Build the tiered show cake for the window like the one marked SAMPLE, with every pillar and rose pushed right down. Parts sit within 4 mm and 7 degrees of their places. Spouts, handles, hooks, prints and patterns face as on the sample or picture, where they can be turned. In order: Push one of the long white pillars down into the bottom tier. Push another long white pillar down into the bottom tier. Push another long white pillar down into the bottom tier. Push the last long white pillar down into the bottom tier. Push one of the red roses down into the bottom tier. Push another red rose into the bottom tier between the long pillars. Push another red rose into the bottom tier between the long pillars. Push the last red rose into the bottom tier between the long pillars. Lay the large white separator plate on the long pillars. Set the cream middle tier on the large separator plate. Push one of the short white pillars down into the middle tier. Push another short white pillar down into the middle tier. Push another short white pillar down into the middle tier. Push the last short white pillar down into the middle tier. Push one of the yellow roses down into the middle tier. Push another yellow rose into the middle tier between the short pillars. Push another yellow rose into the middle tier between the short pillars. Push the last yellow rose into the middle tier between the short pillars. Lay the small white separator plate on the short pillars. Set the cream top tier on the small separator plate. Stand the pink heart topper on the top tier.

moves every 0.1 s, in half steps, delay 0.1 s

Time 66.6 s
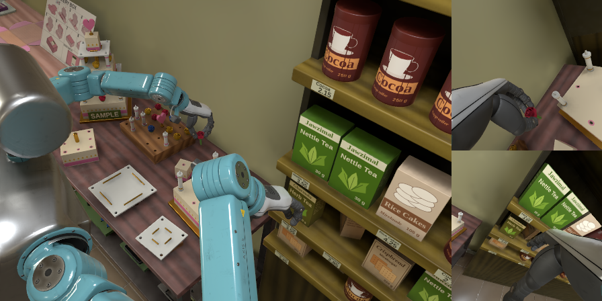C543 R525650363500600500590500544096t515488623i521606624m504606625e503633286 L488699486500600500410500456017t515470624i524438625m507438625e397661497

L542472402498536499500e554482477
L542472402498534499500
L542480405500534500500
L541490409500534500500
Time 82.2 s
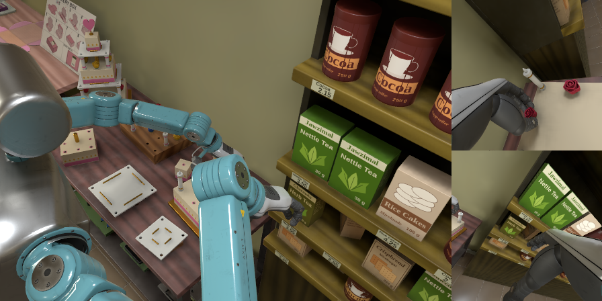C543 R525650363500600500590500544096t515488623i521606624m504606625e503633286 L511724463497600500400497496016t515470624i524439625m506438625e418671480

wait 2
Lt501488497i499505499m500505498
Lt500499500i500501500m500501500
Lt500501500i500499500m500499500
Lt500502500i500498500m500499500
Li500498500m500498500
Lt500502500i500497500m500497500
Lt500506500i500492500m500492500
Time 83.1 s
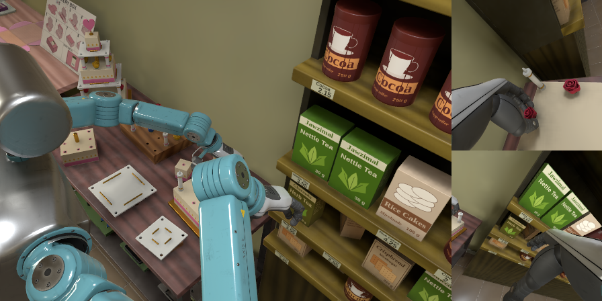C543 R525650363500600500590500544096t515488623i521606624m504606625e503633286 L511724463497600500400497496022t515473624i524436625m507435625e418671480

hold
Lt500504500m500495500
hold
L500490500
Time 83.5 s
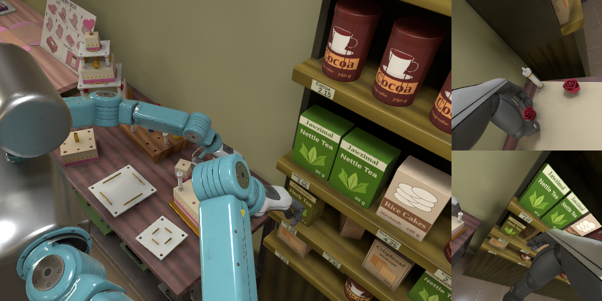C543 R525650363500600500590500544096t515488623i521606624m504606625e503633286 L511724463497600500400497496034t515478624i524429625m507429625e418671480

L500474500
L499448504i499500500e502470514
L495422506500498500500
L484410518500492500500
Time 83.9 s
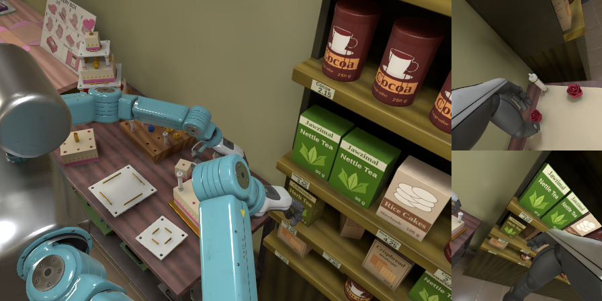C543 R525650363500600500590500544096t515488623i521606624m504606625e503633286 L511714463497600500400497495035t514478624i524429625m507429625e418666483

L470414535500486500500
L456436554500480500500
L444464570500474500500
L435488579500470500500e435492542
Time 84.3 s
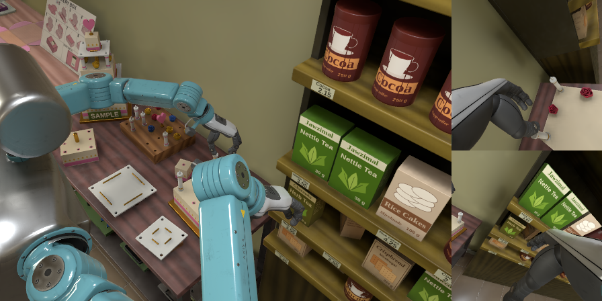C543 R525650363500600500590500544096t515488623i521606624m504606625e503633286 L504701472498600500401498484035t514478624i523429625m507428625e413661488

L432504584500470500500e430496538
L432512584500470500500e430500531
L433516582500470500500
L433514582500470500500
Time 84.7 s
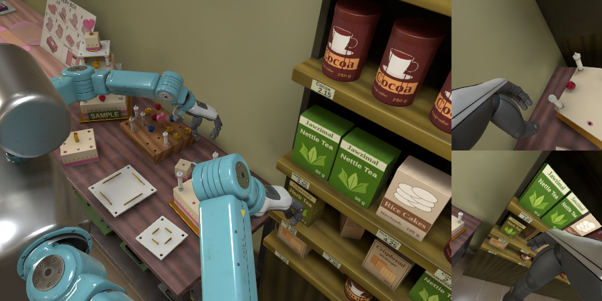C543 R525650363500600500590500544096t515488623i521606624m504606625e503633286 L490701489498600500407498462035t514478624i523429625m507428625e399660496

L431516581500470500500
L433514582502470501500
L432514584502470501500
L432514584500470500500e441492509
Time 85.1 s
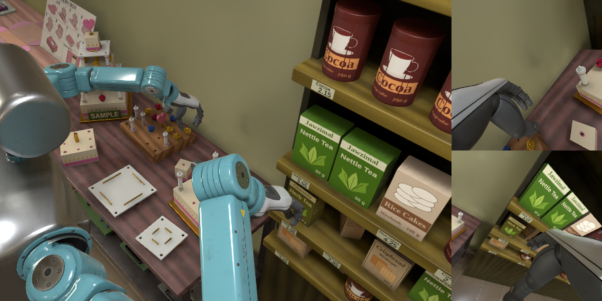C543 R525650363500600500590500544096t515488623i521606624m504606625e503633286 L473705509498600500420498441035t514478624i523429625m507428625e381661500

L431516581500468500500e445490507
L433514582501468498500
L433514582501470498500
L433514582500470500500
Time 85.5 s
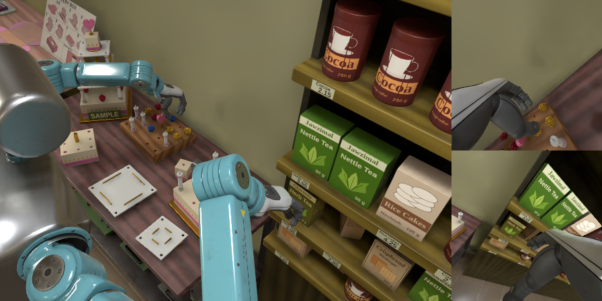C543 R525650363500600500590500544096t515488623i521606624m504606625e503633286 L461708525499600499433499426035t514478624i523429625m507428625e372660501

L433514582500470500500
L432520579502470501500
L436528575503472500500
L449544564501476498500
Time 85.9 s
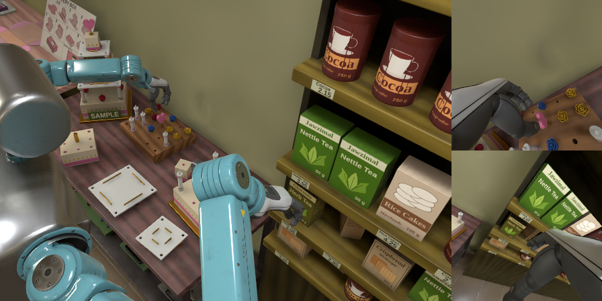C543 R525650363500600500590500544096t515488623i521606624m504606625e503633286 L446711542500600499451499413035t514478624i523429625m507428625e364659501

L463564547500482500500e495512496
L477568528502490501500e502514497
L489556512
L495536504500498500500
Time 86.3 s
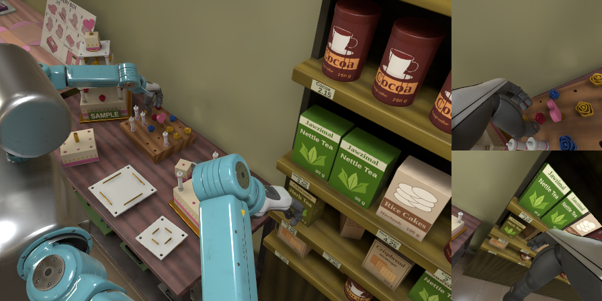C543 R525650363500600500590500544096t515488623i521606624m504606625e503633286 L439725551500600500461500408035t514478624i523429625m507428625e363663500

L499516502
hold
hold
hold
L500512500
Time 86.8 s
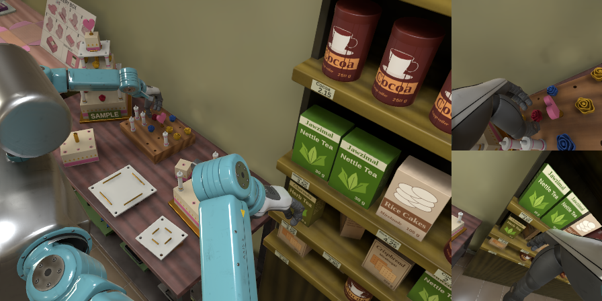C543 R525650363500600500590500544096t515488623i521606624m504606625e503633286 L439727551500600500462500408035t514478624i523429625m507428625e363663500

L502522501
L503528500
L503526500
L500516500
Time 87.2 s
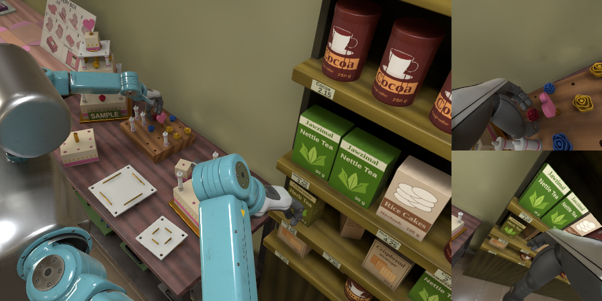C543 R525650363500600500590500544096t515488623i521606624m504606625e503633286 L439732551500600499462499408035t514478624i523429625m507428625e365666500

hold
L500500500
hold
Lt501497500i500502500m500503500
Lt501495500i500504500m500505500
Li500504500
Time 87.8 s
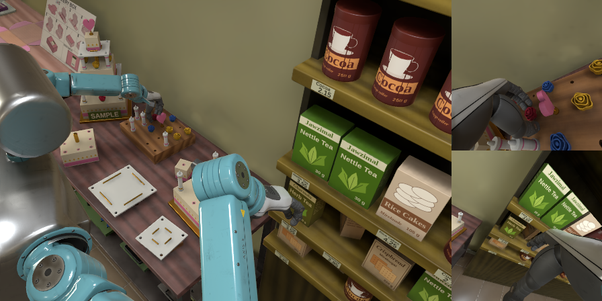C543 R525650363500600500590500544096t515488623i521606624m504606625e503633286 L439733551500600500462500408030t515476624i523430625m507431625e365666499

Lt500496500i500504500m500505500
Lt500496500i500504500m500505500
Li500504500m500505500
Lt500496500i500505500m500505500
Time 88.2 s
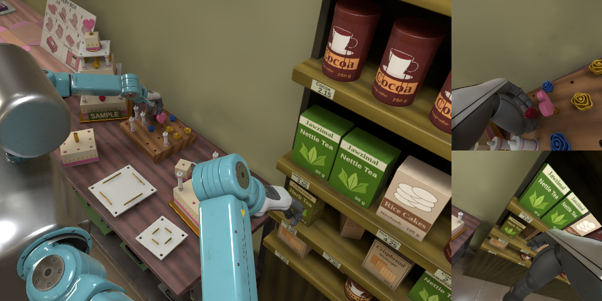C543 R525650363500600500590500544096t515488623i521606624m504606625e503633286 L439733551500600500462500408021t515472624i523435625m507436625e365666499

Lt500501500i500505500m500499500
Lt500499500i501500500m500501500
Lt501490498i500503499m499505498
Lt501483495i499506498m499509497
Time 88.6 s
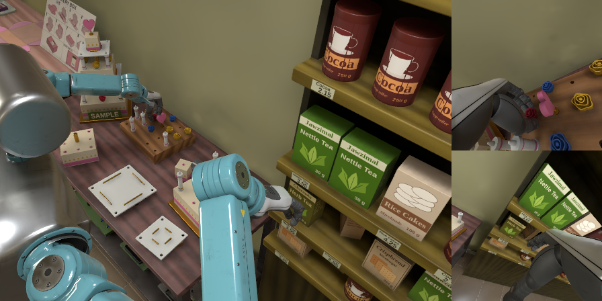C543 R525650363500600500590500544096t515488623i521606624m504606625e503633286 L439733551500600500462500408021t515473625i524437626m507436626e365666499

Lt501483495i498507498
Lt501484495i498509497m500510496
Lt501484495
L500498500
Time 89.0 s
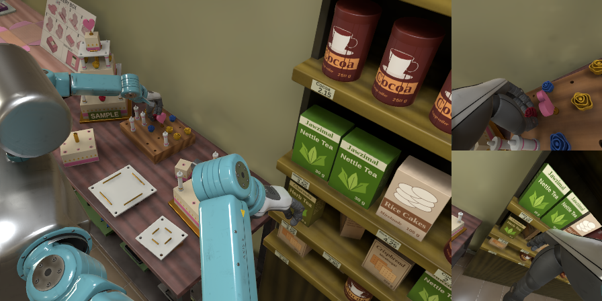C543 R525650363500600500590500544096t515488623i521606624m504606625e503633286 L439733551500600500462500408017t516470624i524437625m506438625e365666499

L500482500t501483495i499509497
L500464500
L501444498t501482494
L502430497500502500500t501481494i498509497m499510496
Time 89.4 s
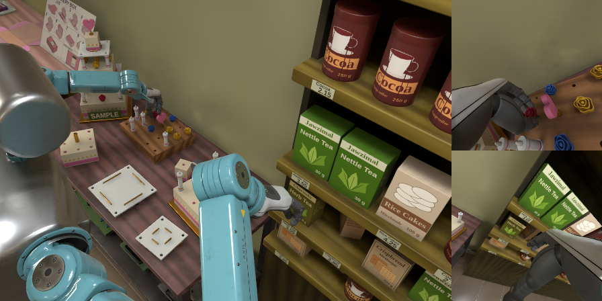C543 R525650363500600500590500544096t515488623i521606624m504606625e503633286 L439726551500600500462500408017t516470624i524438625m506438625e363664500

L505422489500504500500i498510497
L509422477500508500500m500511496
L517428460500514500500t502480494
L523436445500518500500e490474503
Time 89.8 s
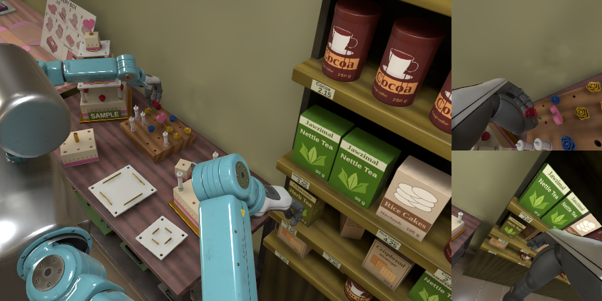C543 R525650363500600500590500544096t515488623i521606624m504606625e503633286 L441712547500600500458500409017t515470624i524438625m506438626e361660501

L530452425500524500500t502479493m499511495
L535466414499528502500t502478492i498511496
L538480407499532502500m499512494
L542486402500532500500t502477492
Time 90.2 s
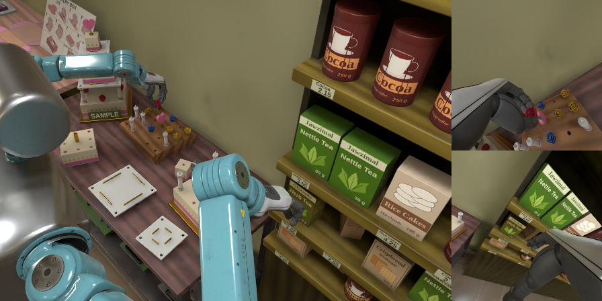C543 R525650363500600500590500544096t515488623i521606624m504606625e503633286 L447702531500600500442500419016t516469624i524438625m506438625e360656501

L541490399498532499500
L541490399498534499500
L541490399499534502500e529500504
L543490400499534502500
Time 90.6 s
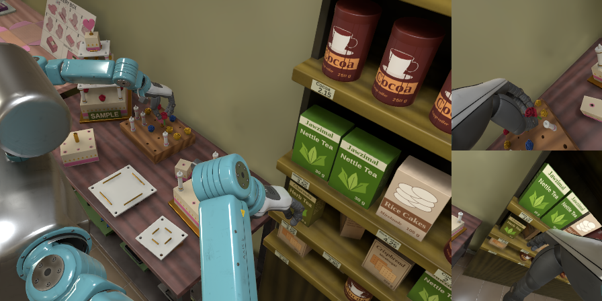C543 R525650363500600500590500544096t515488623i521606624m504606625e503633286 L457699507500600500422500438016t516470624i524438625m506438625e365657502

L543488400500532500500
L541488399498532499500
L540488401498534499500
L540490401499534502500
